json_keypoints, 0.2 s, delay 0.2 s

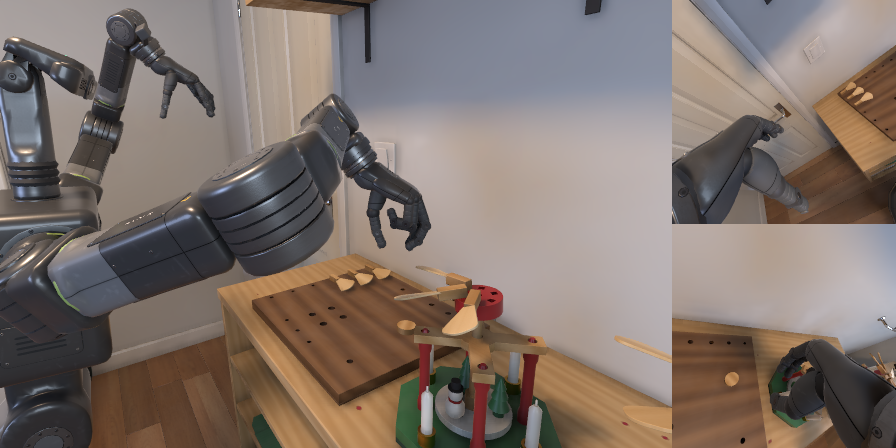R 522 -287 224, -2 -1 -100, 78 -62 -1, 31, tips 15 24 124, 24 70 126, 6 70 125, -10 40 66, -22 39 60. L 330 304 452, 0 0 -100, -100 0 0, 96, tips 15 12 123, 21 -106 124, 4 -106 125, -13 -107 122, -28 -104 102. Base. Camera 113 -785 437, 49 83 -27, 86 -52 -4
{"right": {"points": [523.9, -286.4, 343.6, 501.6, -271.4, 223.9, 541.6, -303.1, 223.3], "thumb": [15.2, 23.6, 124.5], "index": [23.6, 69.7, 125.7], "middle": [6.1, 69.5, 125.4], "ring": [-9.7, 40.2, 66.0], "little": [-21.6, 39.3, 59.7]}, "left": {"points": [330.4, 304.8, 572.0, 272.1, 304.5, 452.1, 388.1, 304.5, 451.9], "thumb": [15.0, 12.0, 123.1], "index": [21.1, -105.7, 124.2], "middle": [4.0, -106.2, 125.3], "ring": [-12.5, -106.9, 121.5], "little": [-28.1, -104.4, 102.2]}, "base": [0.0, 0.0, 0.000]}

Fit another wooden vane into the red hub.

{"right": {"points": [542.3, -193.1, 296.5, 517.0, -183.2, 176.8, 564.1, -203.2, 176.1], "thumb": [15.4, 23.7, 124.5], "index": [23.6, 69.9, 125.8], "ring": [-9.8, 40.2, 65.5], "little": [-21.4, 39.3, 59.8]}, "left": {"points": [330.4, 305.2, 572.0, 272.1, 304.8, 452.1, 388.1, 304.8, 451.8]}}
